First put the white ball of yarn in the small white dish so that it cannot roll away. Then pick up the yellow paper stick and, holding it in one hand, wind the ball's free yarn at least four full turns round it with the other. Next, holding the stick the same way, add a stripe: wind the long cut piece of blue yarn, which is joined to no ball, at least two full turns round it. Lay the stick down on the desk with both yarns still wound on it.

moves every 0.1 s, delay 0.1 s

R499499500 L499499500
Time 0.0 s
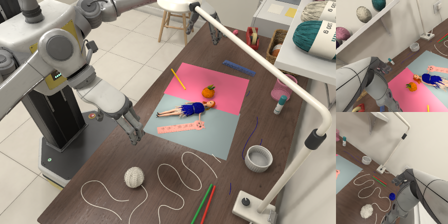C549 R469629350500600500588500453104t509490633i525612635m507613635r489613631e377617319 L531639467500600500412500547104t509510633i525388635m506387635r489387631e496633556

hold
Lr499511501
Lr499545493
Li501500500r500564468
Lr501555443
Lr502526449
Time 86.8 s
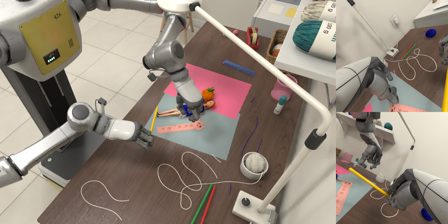C549 R481679370553585506581452468003t517541634i525560635m507561635r489556632e364658321 L517675394501600500434501575009t517467622i518431624m507453580r489456571e506626503

R494492479505491509500t500514495e487456487 L510510486498518500500
R495494483503493507500t500514495e491467492 L509511486498517499500
R497496488502496505500t500514495e495477495 L509511486498517499500
R498497494501498502500t500514495 L509510486498518500500
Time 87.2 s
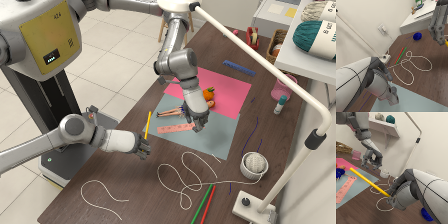C549 R479677360539590518591465477003t517541634i524560635m507561635r489556632e357639316 L522680387501600498456502590009t517467622i518431624m507453580r489456571e505627501

Rt500514495 L510510486498518500500
R499499501500500500500t500514495 L509510486498518499500
R500499502t500514495 L509510487499517499500
Rt500514495 L509511487499517499500
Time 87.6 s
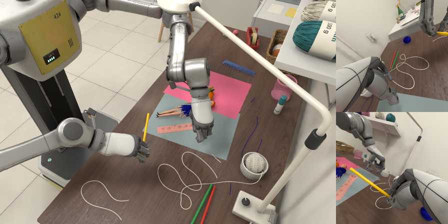C549 R478676359537591519592467478003t517541634i524560635m507561635r489556632e356636315 L526685380500600496482504598009t517467622i518431624m507453580r489456571e504628494

Rt500514495 L508513487499518499500
Rt500514495 L507514488499518499500
Rt500514495 L506514489500517500500
Rt500514495 L506513490500516500500
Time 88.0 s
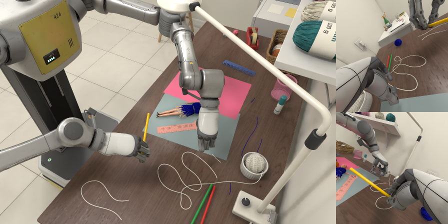C549 R478676359537591519592467478003t517541634i524560635m507561635r489556632e356636315 L530690374499600495508505600009t517467622i518431624m507453580r489456571e500631482

Rt500514495 L505512490500515499500
Rt500514495 L504509493500512499500
Rt500514495 L501506496500508499500
Rt500514495 L499503500500504499500
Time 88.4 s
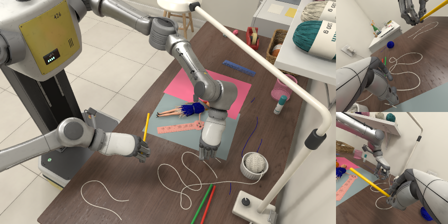C549 R478676359537591519592467478003t517541634i524560635m507561635r489556632e356636315 L532696370498600495529505596009t517467622i518431624m507453580r489456571e492634465

Rt499514495
Rt499514495
Rt499514495
Rt499514495 L498498503
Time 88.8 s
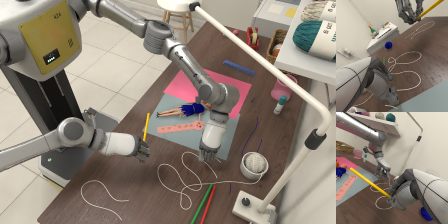C549 R478676359537591519592467478003t517541634i524560635m507561635r489556632e356636315 L533697369498600495532505594009t517467622i518431624m507453580r489456571e489634460

Rt499514495 L498498503
Rt499514495 L497501504
Rt499514495 L495505506
Rt499514495m499494497 L494511508499500500500
Rt499514495 L494517508
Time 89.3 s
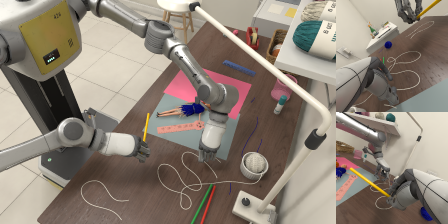C549 R478676359537591519592467478003t517541634i524560635m507561635r489556632e356636315 L532698369498600496532505595009t517467622i518431624m507453580r489456571e490635462

Rt499514495 L495517506
Rt499514495 L496513504
Rt499514495 L497507503
Rt499514495 L498502502
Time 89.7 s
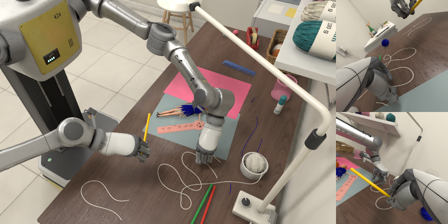C549 R478676359537591519592467478003t517541634i524560635m506560635r489556632e356636315 L531705371498600495532505594009t517467622i518431624m507453580r489456571e491640465

Rt499514495
Rt498514495
Rt498514495
Rt498514495
Rt498514495
Rt498514495 L497498504
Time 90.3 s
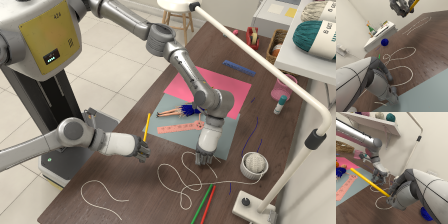C549 R478676359537591519592467478003t517541634i524560635m506560635r489556632e356636315 L531706371498600495532505594009t517467622i518431624m507453580r489456571e490640465

Rt498514495
Rt498514495
Rt498514495 L499498502
Rt498514495
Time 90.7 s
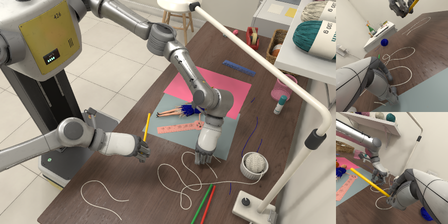C549 R478676359537591519592467478003t517541634i524560635m506560635r489556632e356636315 L530706372498600495532505594009t517467622i518431624m507453580r489456571e491640466

Rt498514495
Rt497514495 L499500502
Rt497514495 L499502502
Rt497514495 L498503501
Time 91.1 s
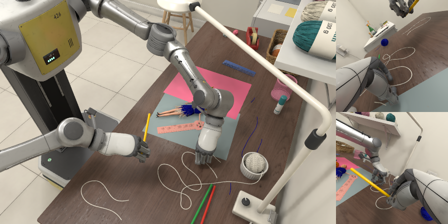C549 R478676359537591519592467478003t517541634i524560635m506560635r489556632e356636315 L531706372498600495532505594009t517467622i518431624m507453580r489456571e491640466

Rt497514495 L498503501
Rt497514495 L499502501
Rt497514495 L499503502
Rt497514495 L499505502
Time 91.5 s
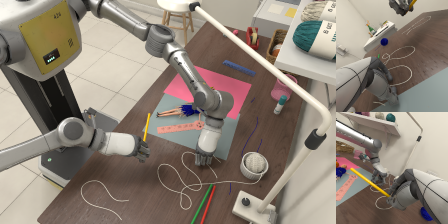C549 R478676359537591519592467478003t517541634i524560635m506560635r489556632e356636315 L531708371498600495532506594009t517467622i518431624m507453580r489456571e490641464

Rt497514495 L499499502
Rt497514495
Rt497514495
Rt496514495 L498499503
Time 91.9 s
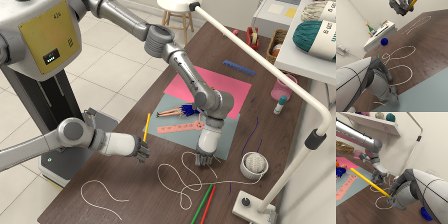C549 R478677359537591519592467478003t517541634i524560635m506560635r489556632e356636315 L531708371498600495532505594009t517467622i518431624m507453580r489456571e489641463

Rt496514495 Lt500501501
Rt496514495
Rt496514495 L498500503t500500501i500501500
Rt496514495 L498501503t500496501i500505500
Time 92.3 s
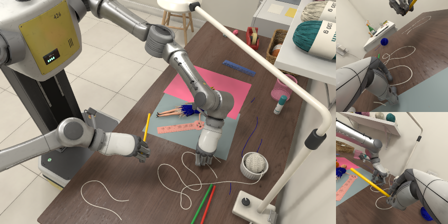C549 R478676359537591519592467478003t517541634i524560635m506560635r489556632e356636315 L531708371498600495532505594008t517467622i518431624m507453580r489456571e490641464

Rt496514495 L498503503t501496500
Rt496514495 L498504503t501496500i501505500
Rt496514495 Lt501496500i501505500
Rt496514495 L498504503t501496500
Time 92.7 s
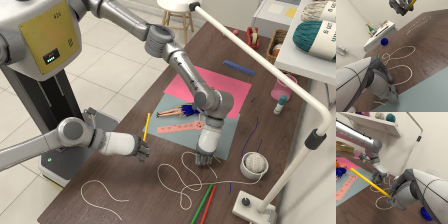C549 R478676359537591519592467478003t517541634i524560635m506560635r489556632e356636315 L531708371498600495532506594003t517463622i518435624m507453580r489456571e489641463

Rt496514495 L498504503i500504501
Rt495514495 Lt500497501i500504501
Rt495514495 Lt500497501i500504501
Rt495514495 L499505504t500496501i500504501
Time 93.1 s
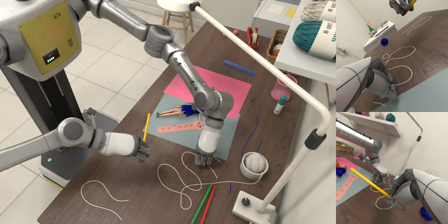C549 R478676359537591519592467478003t517541634i524560635m506560635r489556632e356636315 L531708371498600494532506594000t518459622i519439623m507453580r489456571e489641463

Rt495514495 L499505504t501496500i501504500
Rt495514495 Lt500498500i500501500
Rt495514495 Lt501489495i502511494m500500498r500500498
Rt495514495 L498504503t502480490i504519488m500500496r500500497
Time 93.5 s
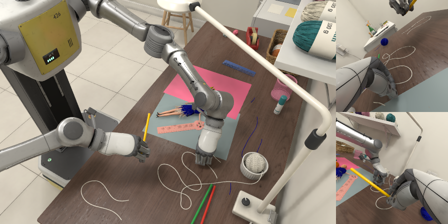C549 R478676359537591519592467478003t517541634i524560635m506560635r489556632e356636315 L531708371498600494532506594000t519456622i520442623m507453580r489456571e489641463

Rt495514495 Lt503477488i505522486r500500497
Rt495514495 L498503503t503478489m500500497r500500497
Rt495514495 L498504503t503478489m500500497r500500497
Rt495514495 Lt502478489m500500497r500500497
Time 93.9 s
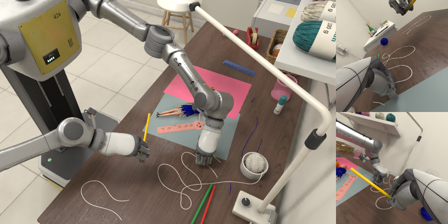C549 R478676359537591519592467478003t517541634i524560635m506560635r489556632e356636315 L531708371498600495532506594000t519454621i520444622m507453576r489456568e489641463

Rt495514495 Lt502478489m500500497r500500497
Rt495514495 Lt502478489m500500497r500499497
Rt495514495 Lt502478489m500500497r500499497
Rt495514495 L499499502t502478489m500500497r500499497
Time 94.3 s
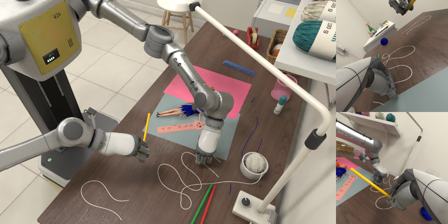C549 R478676359537591519592467478003t517541634i524560635m506560635r489556632e356636315 L531708371498600495532506594000t519454621i520444621m507453572r489456564e489641463

Rt495514495 L498497502t502478489m500500497
Rt495514495 L498495503500499500500t502478488m500499498r500499498
Rt495514495 L497489505t503478488m500499498
Rt495514495 L496484506t503477488r500498499
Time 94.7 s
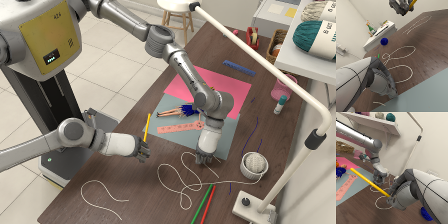C549 R478677359537591520592467478003t517541634i524560635m506560635r489556632e356636315 L531708371498600495532505595000t519454621i520444622m507452569r489455561e490641464

Rt495514495 L495485505t503477488
Rt495514495 L496489505t503477488
Rt495514495 L497494503t503477488
Rt495514495 L498497502t503477488i505521486
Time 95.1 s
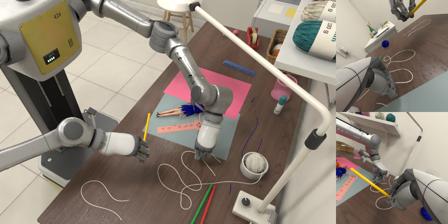C549 R478676359537591519592467478003t517541634i524560635m506560635r489556632e356636315 L529702372498600495532505595000t519454621i520444622m507452568r489453560e494640470

Rt495514495 Lt503477488
Rt495514495 Lt503477488
Rt495514495 Lt503477488
Rt495514495 Lt503477488
Rt495514495 Lt503477488
Rt495514495 L500499501t503477487
Rt495514495 Lt503477487
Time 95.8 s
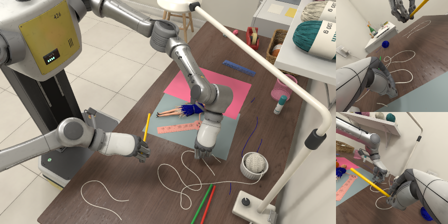C549 R478676359537591519592467478003t517541634i524560635m506560635r489556632e356636315 L529702373498600495532505595000t519454622i520444622m507452568r489453560e494640471

Rt495514495 Lt503477487
Rt495514495 Lt503477488
Rt495514495i499492498 Lt503477488
Rt495514495 L498498503500499501500t503477488
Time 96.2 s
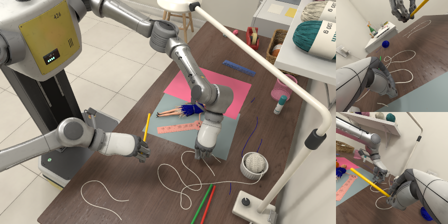C549 R478676359537591519592467478003t517541634i524560635m506560635r489556632e356636315 L529702372498600495532505595000t519454622i520444622m507452568r489453560e494639470

Rt494514495i499492497 L497495506499496503500t503477487
Rt494514495 L495492509497492505500t503477487
Rt495514495 L494488513495488508500t503477487
Rt495514495 L492487515494486509500t503477488e514503537
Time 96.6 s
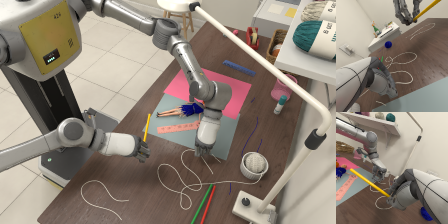C549 R478676359537591520592467478003t517541634i525560635m506560635r489556632e356636315 L528700374493599492523509597000t519454621i520444622m507452568r489453560e496640476

Rt495514495 L492487514494486510500t503477488
Rt495514495 L491488514495486510500t503477487
Rt495514495m500495498 L491488515495486510500t503477487
Rt495514495 L488489517494486510500t503477487
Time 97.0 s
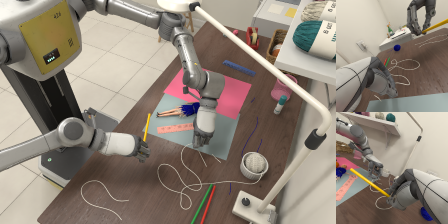C549 R478676359537591520592467478003t517541634i525560635m506560635r489556632e356636315 L524694379483597482500519598000t519454622i520444622m507452568r489453560e501641492

Rt495514495 L483492521494486510500t503477488
Rt494514495 L478494524494486510500t503477488
Rt494514495 L476495526495486510500t503477487
Rt494514495 L475496526495486510500t503477487
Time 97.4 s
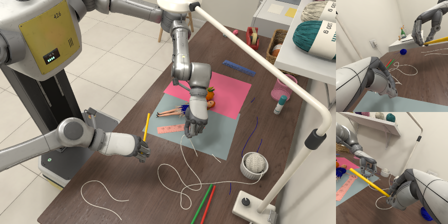C549 R478676359537591520592467478003t517541634i525560635m506561635r489556632e356636315 L516691388475592469477525594000t519454622i520444622m507452568r489453560e503643510

Rt494514495 L474496526494486510500t503477487
Rt494514495 L474497525494486510500t503477487
Rt495514495 L474497525495486510500t503477487
Rt495514495 L475497525495486510500t503477488
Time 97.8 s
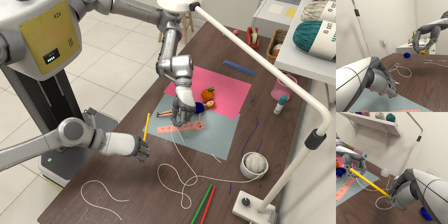C549 R478676359537591520592467478003t517541634i525560635m506561635r489556632e356636315 L505689398470585456454527584000t519454622i520444622m507452568r489453560e498655528

Rt495514495 L475496525494486510500t503477488
Rt495514495 L474497523494486510500t503477487
Rt495514495 L473498517495486510500t503477487
Rt495514495 L472499509495485510500t503477487
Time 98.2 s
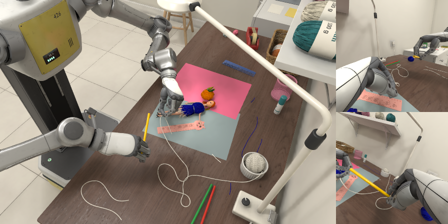C549 R478676359537591519592467478003t517541634i525560635m506561635r489556632e356636315 L494687407469576443434526570000t519454622i520444622m507452568r489453560e486673539

Rt495514495 L471500502495485510500t503477487
Rt495514495 L470501498495486510500t503477487e462543485
Rt495514495 L470501497495486510500t503477487
Rt495514495 L470500496496485509500t503477488
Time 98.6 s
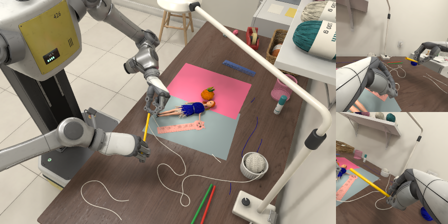C549 R478676359537591519592467478003t517541634i525560635m506561635r489556632e356636315 L482686407472567431417520553000t519454622i520444622m507452568r489453560e470692538

Rt495514495 L469496493496485509500t503477488
Rt495514495 L470491487495486509500t503477487
Rt495514495 L474483476495487509500t503477487
Rt495514495 L476477469496488509500t503477487e479511440
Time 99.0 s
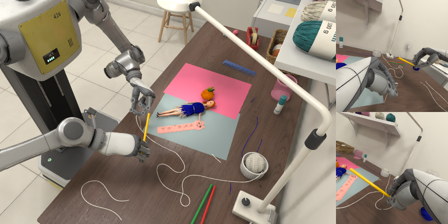C549 R478676359537591519592467478003t517541634i525560635m506561635r489556632e356636315 L470683402479558421406511532000t519454622i520444622m507452568r489453560e451707525

Rt495514495 L479476468497489508500t503477487e498498445
Rt495514495 L482479472497490506500t503477487e510491456
Rt495514495 L487483480497493504500t503477487e515488468
Rt495514495 L491488488498496503500t503477487e513490480
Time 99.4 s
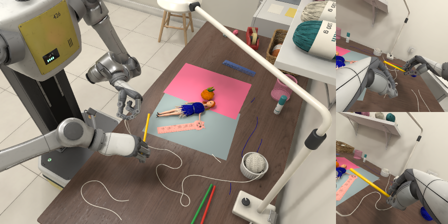C549 R478677359537591519592467478003t517541634i525560635m506561635r489556632e356636315 L462673389487551415401502517000t519454622i520444622m507452568r489453560e448708503

Rt495514495 L496494495t503477487e507494490
Rt495514495 L499498499t503477487e503498497
Rt495514495 Lt503477487e501499499
Rt495514495 Lt503477487
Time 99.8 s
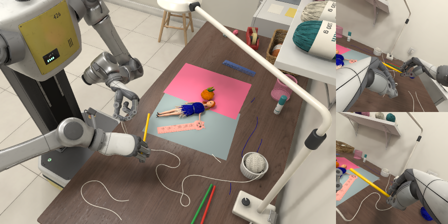C549 R478676359537591519592467478003t517541634i525560635m506561635r489556632e356636315 L460671386487550414401500514000t519454622i520444622m507452568r489453560e451706497

Rt495514495 Lt503477487
Rt495514495 Lt503477487
Rt495514495 L500500501t503477487
Rt495514495 Lt503477487
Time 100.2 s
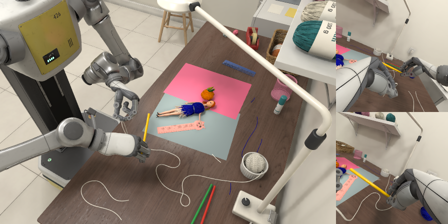C549 R478676359537591519592467478003t517541634i525560635m506561635r489556632e356636315 L460671386487550414401500515000t519454622i520444622m507452568r489453560e451706497

Rt495514495 L500500501t503477487
Rt495514495 L500500502500499500500t503477487
Rt495514495 Lt503477487
Rt495514495 Lt503477487
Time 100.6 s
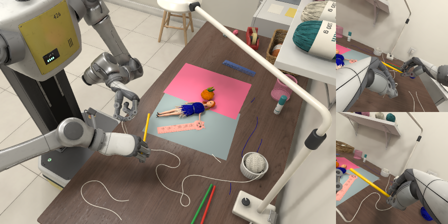C549 R478676359537591519592467478003t517541634i525560635m506561635r489556632e356636315 L461672386488550414401500514000t519454622i520444622m507452568r489453560e451706497

Rt495514495 Lt503477487
Rt495514495 Lt503477487
Rt495514495 Lt503477487
Rt495514495 Lt503477487
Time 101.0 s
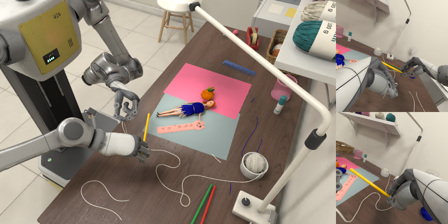C549 R478676359537591519592467478003t517541634i525560635m506561635r489556632e356636315 L461672386488550414401500514000t519454622i520444622m507452568r489453560e451706497

Rt495514495 Lt503477487
Rt495514495 Lt503477487
Rt495514495 Lt503477487
Rt495514495 Lt503477487
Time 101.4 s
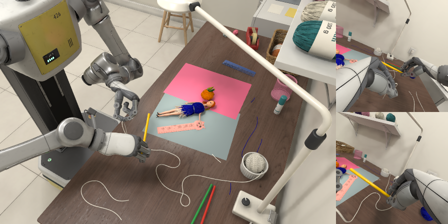C549 R478676359537591519592467478003t517541634i525560635m506561635r489556632e356636315 L461672386488550414401500514000t519454622i520444622m507452568r489453560e451706497

Rt495514495 Lt503477487
Rt495514495 Lt503477487
Rt495514495 Lt503477487
Rt495514495 Lt503477487
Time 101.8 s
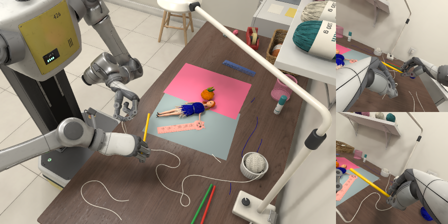C549 R478676359537591519592467478003t517541634i525560635m506561635r489556632e356636315 L461672386488550414401500514000t519454622i520444622m507452568r489453560e451706497

Rt495514495 Lt503477487
Rt495514495 Lt503477487
Rt495514495 Lt503477487
Rt495514495 Lt503477487
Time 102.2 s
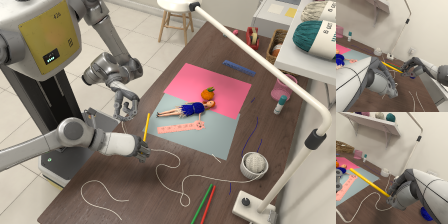C549 R478676359537591519592467478003t517541634i525560635m506561635r489556632e356636315 L461672386488550414401500514000t519454622i520444622m507452568r489453560e451706497

Rt495514495 Lt503477487
Rt495514495 Lt503477487
Rt495514495 Lt503477487
Rt495514495 Lt503477487
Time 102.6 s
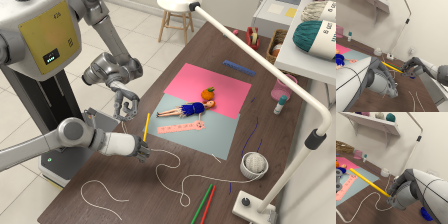C549 R478676359537591519592467478003t517541634i525560635m506561635r489556632e356636315 L461672386488550414401500514000t519454622i520444622m507452568r489453560e451706497

Rt495514495 Lt503477487
Rt495514495 L500498501t503477487
Rt495514495 L500490498t503477487e514491494
Rt495514495 L500479495t503477487e527482486
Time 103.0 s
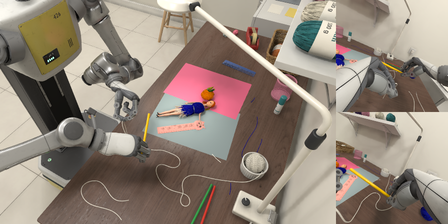C549 R478676359537591519592467478003t517541634i525560635m506561635r489556632e356636315 L461671386488550414401500514000t519454622i520444622m507452568r489453560e451706497

Rt495514495 L506467491t503477487e544467480
Rt495514495 L515457488t503477487e556453478
Rt495514495 L527457486t503477487e550453482
Rt495514495 L537463486t503477487e535464488
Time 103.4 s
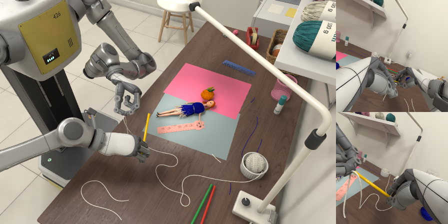C549 R478676359537591519592467478003t517541634i525560635m506561635r489556632e356636315 L465656381488550414401500514000t519454622i520444622m507452568r489453560e468693490

Rt495514495 L544470488t503477487e519478492
Rt495514495 L548476489t503477487
Rt495514495 L550482490t503477487
Rt495514495 L553486491t503477487
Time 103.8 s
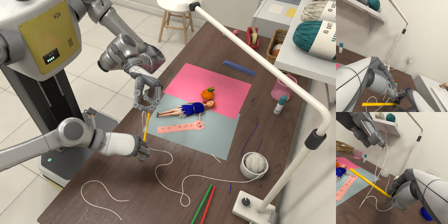C549 R478676359537591519592467478003t517541634i525560635m506561635r489556632e356636315 L484645375487551415401500514000t519454622i520444622m507452568r489453560e479681486

Rt495514495 L554493492t503477487e516484507
Rt495514495 L555498493t503477487e515485509
Rt495514495 L555501494t503477487e513486508
Rt495514495 L555501495t503477487
